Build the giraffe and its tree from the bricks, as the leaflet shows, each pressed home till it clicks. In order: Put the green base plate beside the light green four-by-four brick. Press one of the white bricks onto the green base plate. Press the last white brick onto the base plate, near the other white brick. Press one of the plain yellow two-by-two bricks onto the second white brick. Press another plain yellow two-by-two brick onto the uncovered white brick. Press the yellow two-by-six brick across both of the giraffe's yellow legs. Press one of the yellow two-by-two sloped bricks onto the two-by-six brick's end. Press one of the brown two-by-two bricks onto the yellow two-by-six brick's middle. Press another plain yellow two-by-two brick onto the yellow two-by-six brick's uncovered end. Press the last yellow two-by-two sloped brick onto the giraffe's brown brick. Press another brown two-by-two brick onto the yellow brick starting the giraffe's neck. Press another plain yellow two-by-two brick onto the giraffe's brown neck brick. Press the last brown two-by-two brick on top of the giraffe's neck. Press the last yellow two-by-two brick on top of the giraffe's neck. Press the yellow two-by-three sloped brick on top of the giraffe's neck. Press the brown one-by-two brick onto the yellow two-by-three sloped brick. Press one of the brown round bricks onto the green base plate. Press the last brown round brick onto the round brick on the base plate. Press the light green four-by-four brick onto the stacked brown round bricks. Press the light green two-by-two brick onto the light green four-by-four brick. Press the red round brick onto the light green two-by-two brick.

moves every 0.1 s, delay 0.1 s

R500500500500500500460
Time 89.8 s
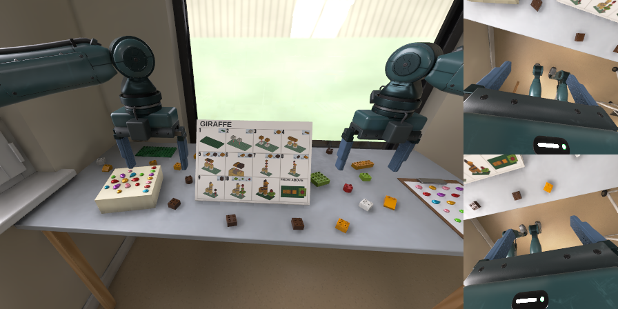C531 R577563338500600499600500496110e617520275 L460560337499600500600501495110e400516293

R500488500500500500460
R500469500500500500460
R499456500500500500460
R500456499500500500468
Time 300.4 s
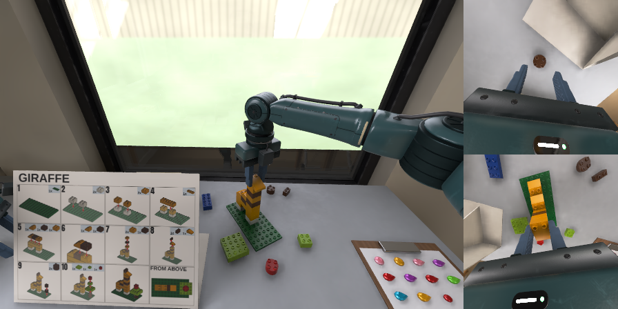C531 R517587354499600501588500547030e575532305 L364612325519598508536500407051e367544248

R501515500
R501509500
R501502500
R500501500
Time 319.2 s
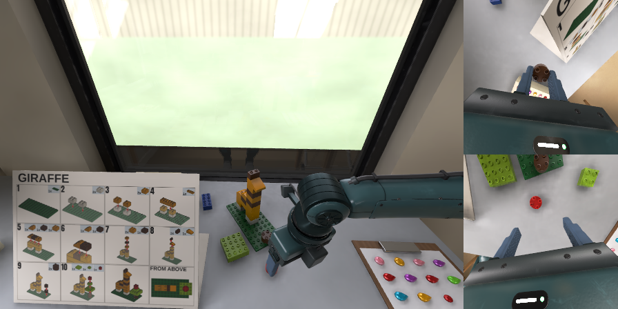C531 R532605304497600508592500540084e609541289 L365574326519598508537500407030e368541249

R504498478493501497500 L504448501
R501499492497501499500 L507462501
L508471502e504483509
L509472502e504477505
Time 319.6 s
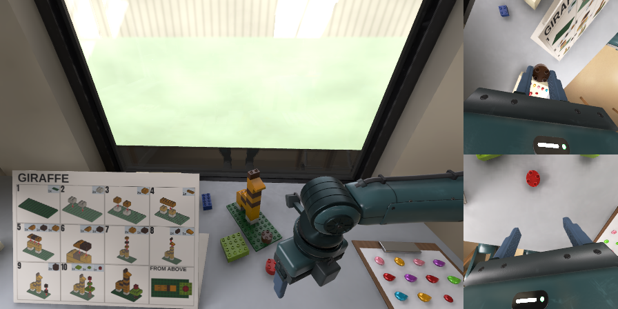C531 R534603296500600500592500538084e609540289 L367554326520598507537500407030e370536256

L522472503e504477503
L543474505e505483504
L560481507e505489506
L568492507500500499500e504494507
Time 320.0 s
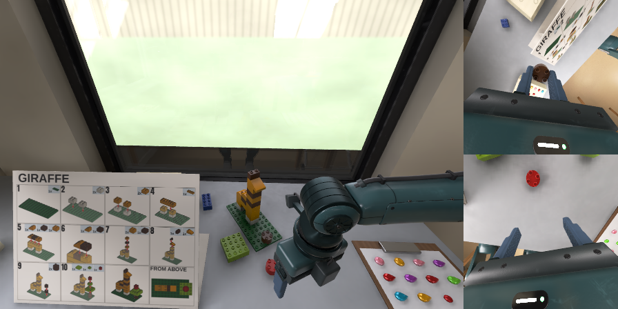C531 R534603296500600500593500538084e609540289 L380542327519598508537500407030e371528258

L570500507e505493510
L569504507e507491513
L570503507
L571503507
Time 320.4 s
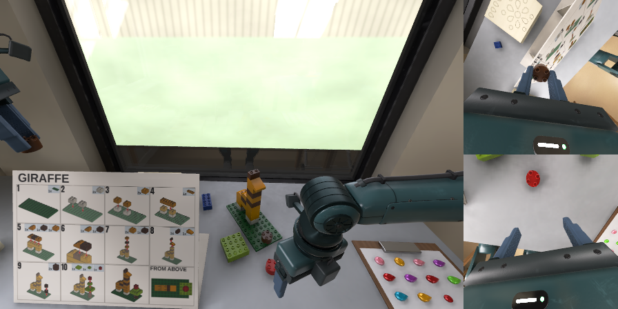C531 R534603296500600500593500538084e609540289 L408542330519598507537500407030e374524262

L572503507
L571503508e521483527
L571504508e526480528
R500500500 L570503507e530481530
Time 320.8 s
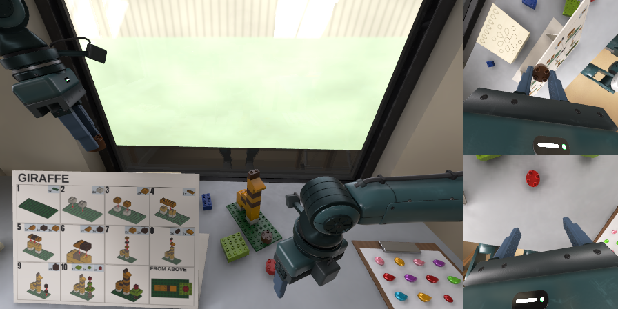C531 R534603296500600500593500538084e609540289 L438543332519598507537500407030e381518272

L571503507e534482531
L571503507e539483532
L571503507e543485531
L570503508e547487529
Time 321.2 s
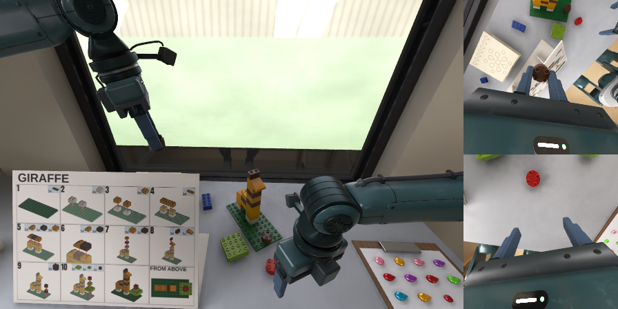C531 R534603296500600500593500538084e609540289 L467545335519598507537500407030e395510285

L568508508e549491526
L567516507e550497525
L556532506e540506522
L539549505e526515519
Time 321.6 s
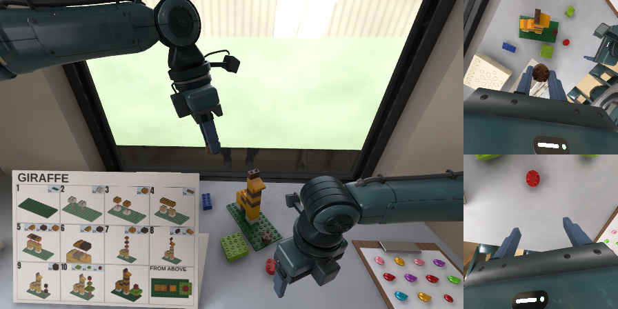C531 R534603296500600500593500538084e609540289 L495550337519598507537500407030e416505297

L521558503e512521515
L508555501e502522511
L502537500e498515506
L500517500
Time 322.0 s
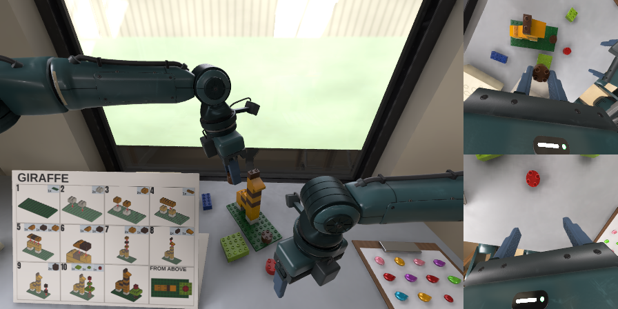C531 R534603296500600500593500538084e609540289 L503572338519598507537500407030e423512303

hold
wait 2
B499497500
B497492500
B493484500
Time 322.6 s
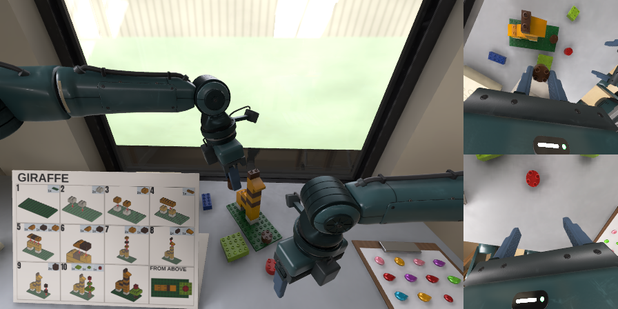C531 R534603296500600500593500538084e609540289 L503574338519598508537500407030e423514304

B490477500
B488471500
B487468500
B486467500
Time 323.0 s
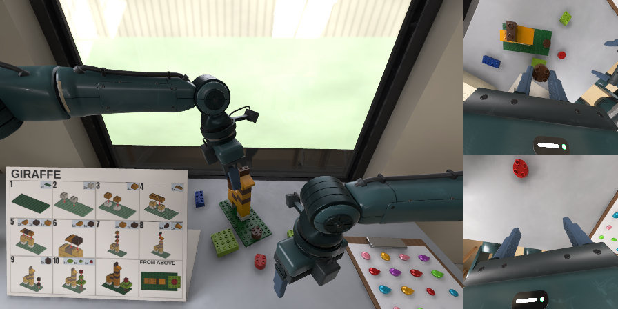C531 R534603296500600500593500538084e609540289 L503574338520598508537500407030e423514304

L500500500 B487469500
B489473500
B491479500
B494486500
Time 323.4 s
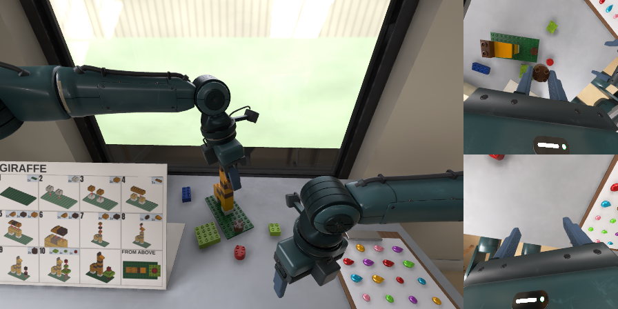C531 R534603296500600500593500538084e609540289 L503574338519598508537500407030e423514304

hold
hold
hold
hold
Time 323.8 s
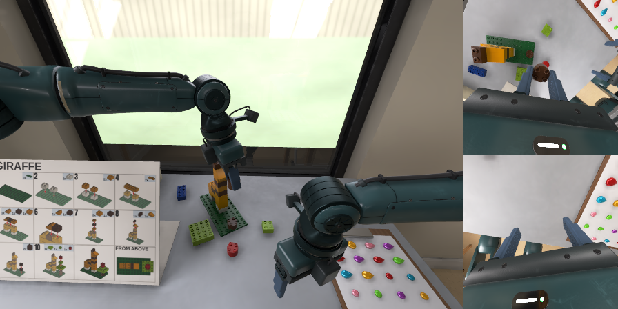C531 R534603296500600500593500538084e609540289 L503574338519598508537500407030e423514304

hold
hold
hold
L500508503500488500500
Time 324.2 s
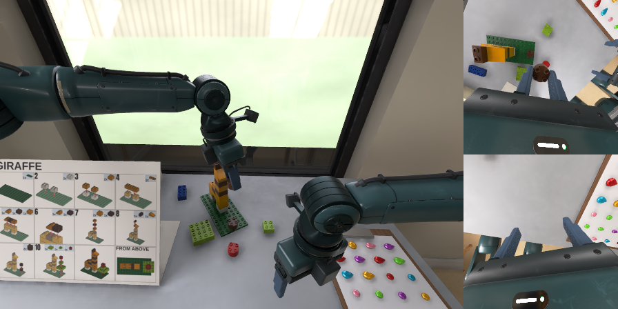C531 R534603296500600500593500538084e609540289 L503574338519598508537500407030e423514304

L500517506500476500500
L499525508500465500500
L499529509500459500500e513496502
L499531509500455500500e518496503
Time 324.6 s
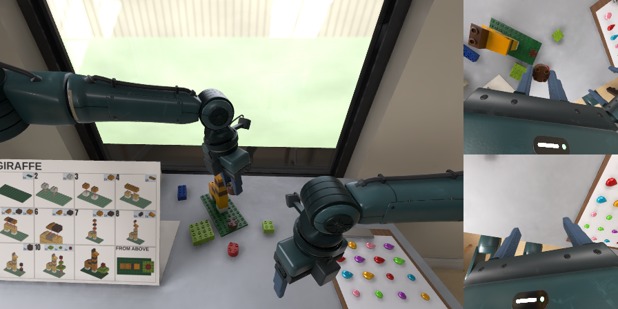C531 R534603296500600500593500538084e609540289 L503581341515598514569500428030e425514304

L499532509500454500500e522499504
L498531509499454499500e523503505
L498531509500454499500e525505505
L497532508500454500500e526509506
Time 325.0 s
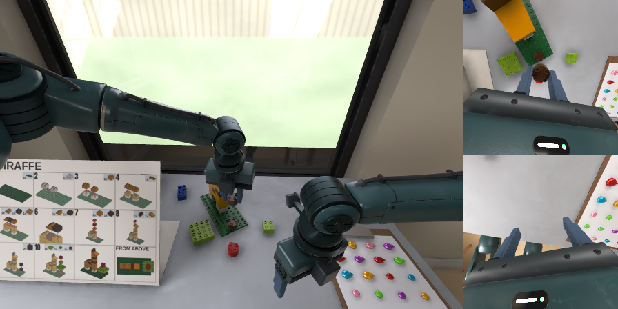C531 R534603296500600500593500538084e609540289 L502595345503598520599500485030e434514306

L498533507500457500500e526513507
L498530505500466500500e521514506
L499527503500475500500e517514505
L499516501500487500500
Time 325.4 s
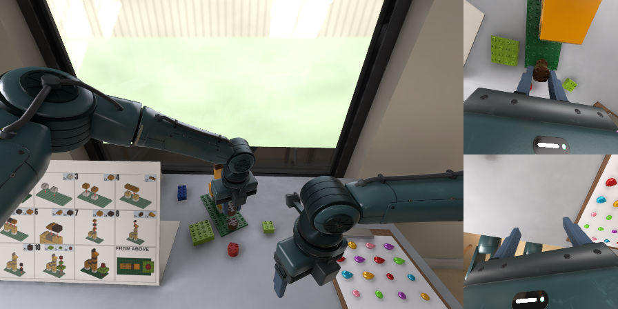C531 R534603296500600500593500538084e609540289 L501608347491598519592500539030e444519309

hold
L500500500
hold
L501501501
L502506502
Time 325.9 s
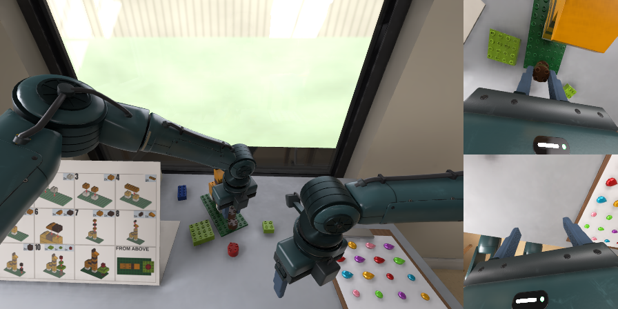C531 R534603296500600500593500538084e609540289 L501611347490598519589500546030e446521309

L504511503500501500500
L503513503
L501511501
L500510500
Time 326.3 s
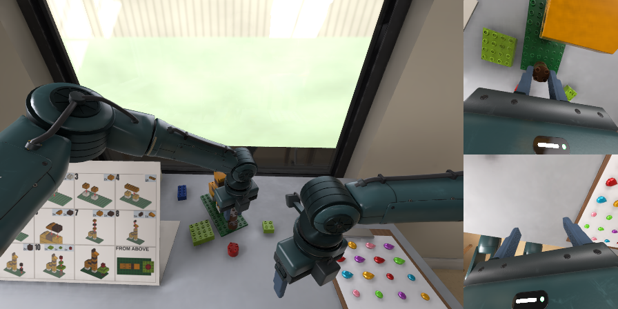C531 R534603296500600500593500538084e609540289 L502614348490598519589500545030e448524310

L500508500
L500506501e497509502
L500506500e495510502
L499508500e497510502
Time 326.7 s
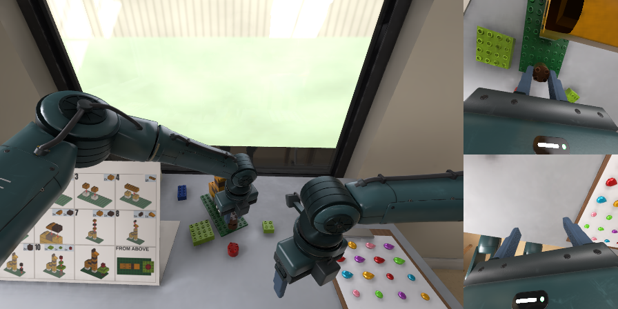C531 R534603296500600500593500538084e609540289 L502617348490598519589500545030e448527311

L499512500e500507501
L499516500e503510502
L499516499
L499517499
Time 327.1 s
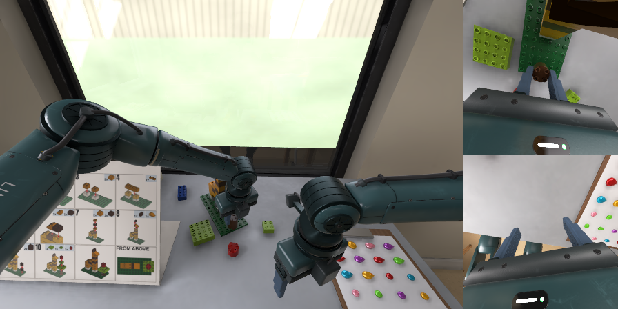C531 R534603296500600501593500538084e609540289 L502619349490598520589500545030e447529312

L499516499
L499508499
L499502499
L499500499
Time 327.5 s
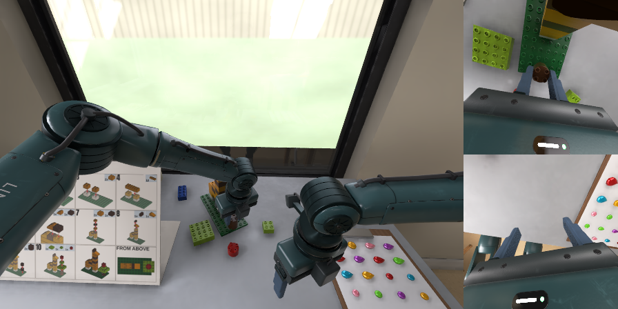C531 R534603296500600500593500538084e609540289 L502620349490597520589500545030e447530312

hold
hold
hold
L500500500499500500522
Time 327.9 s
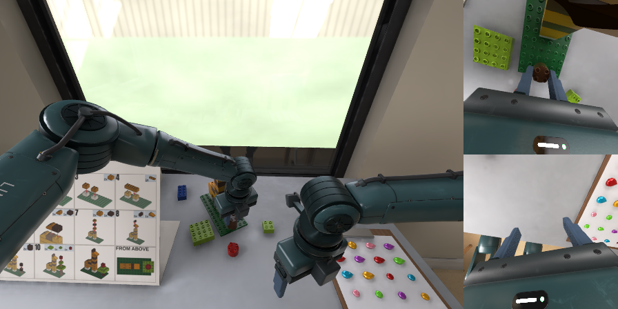C531 R534603296500600500593500538084e609540289 L502619348490598519589500545030e447529311

hold
hold
hold
L500498500
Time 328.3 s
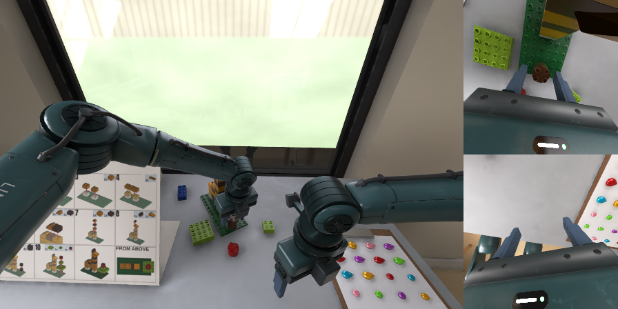C531 R534603296500600500593500538084e609540289 L502619348490598519589500545052e447530311

L500485500
L499471498
L491467486499503499500e482475494
L483471472497507498500e469472491
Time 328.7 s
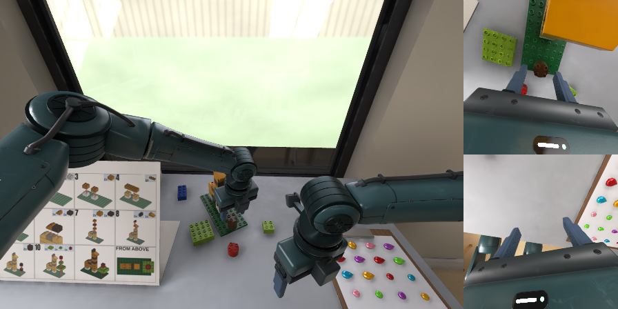C531 R534603296500600500593500538084e609540289 L502612348491598519590500544052e445526311

L474481458496511498500e460475489
R497500502 L469490450495513498500e456482487
R485502512501500501500 L466497448495513499500e456488486
R471504523503500501500 L464499449494513499500e456492484
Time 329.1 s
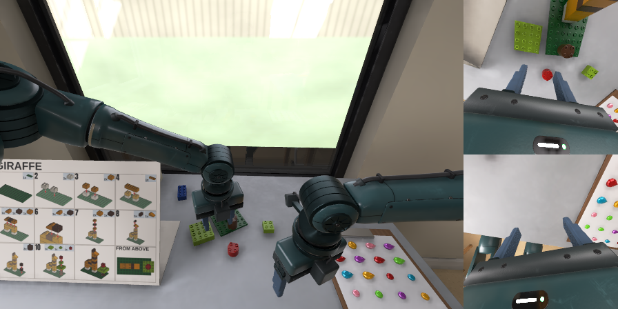C531 R533603297500600500593500538084e608540289 L490604330496599514595500530052e430516306

R460505532504500501500 L461500452494513499500e454496482
R454506536505500502500 L456500456494513499500e451498477
R452506538505500503500 L450499463494514500500e444506471
R451506539506500502500 L447499468494514500500e438519465
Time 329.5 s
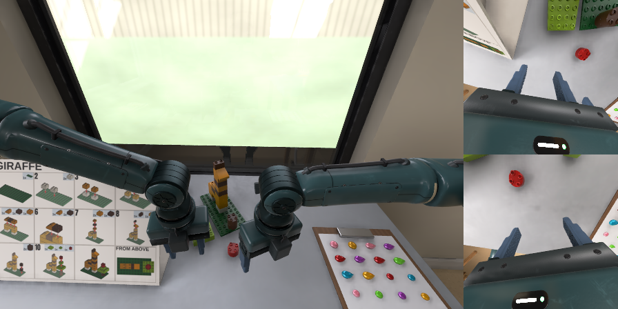C531 R516606310498600506593500538084e594541299 L473604311500600507599500511052e411513298

R451506539506500502500 L452499476495511500500e442527464
R451506539506500503500 L461500484496508500500e456524468
R451507540505500503500 L476501492497505501500e477515481
R453507538505500502500 L491501497e494505494
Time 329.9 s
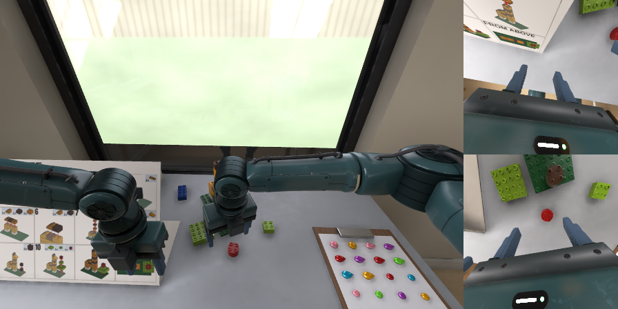C531 R498608324495599513593500538084e575544306 L457603303501600501600499498052e388522284

R461509532505500502500
R469510526504500502500
R483507515
hold
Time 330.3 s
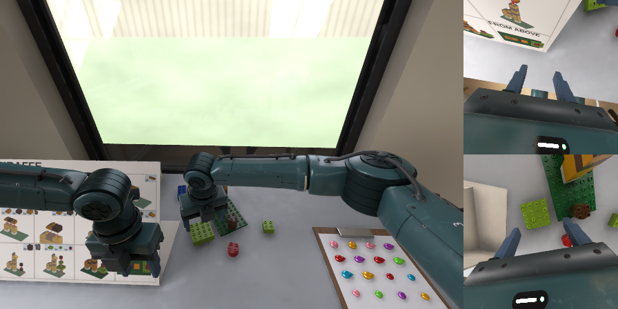C531 R480612339493598518593500538084e557547307 L454603302500600500600500496052e386523282

R500500501
hold
R500500500501500500500
hold
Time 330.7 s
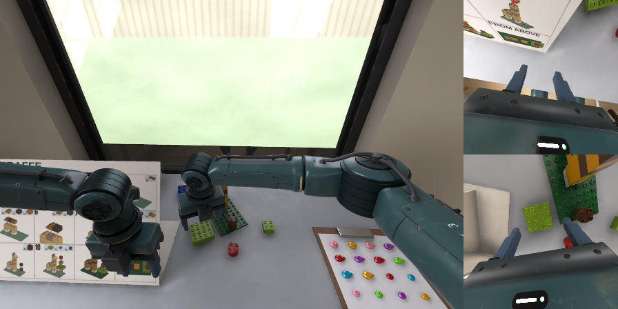C531 R479612339492598519593500538084e555548307 L454603302500600500600500496052e386523282

hold
L499500501
hold
hold
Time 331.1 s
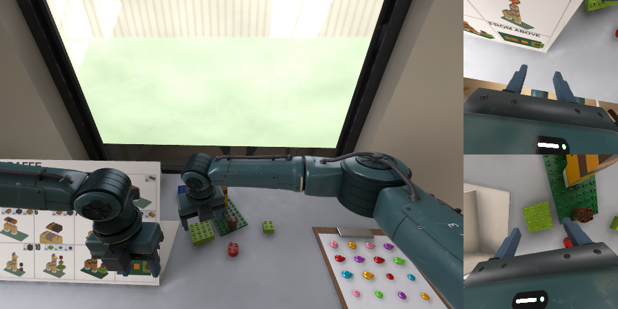C531 R479612339492598520593500538084e556548307 L454603302500600500600500496052e386523282

hold
R497516502500499500500
R494532504
R493537505 L500500500
R495529505
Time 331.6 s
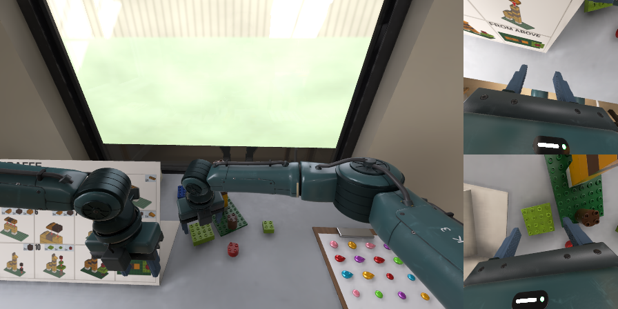C531 R478618340492598519592500538084e554551307 L454603302500600500600500496052e386523282

R498517503
hold
hold
hold
